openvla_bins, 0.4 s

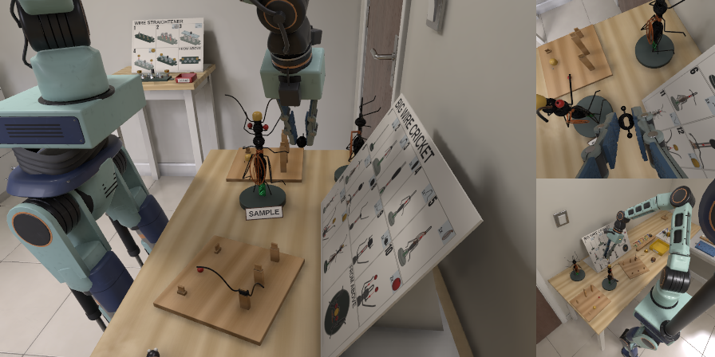R 65 -87 735, 15 55 82, 97 8 -23, 21. Base. Camera 489, -5 -87 -49

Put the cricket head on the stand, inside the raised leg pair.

163 72 151 128 116 122 0 128 128 128
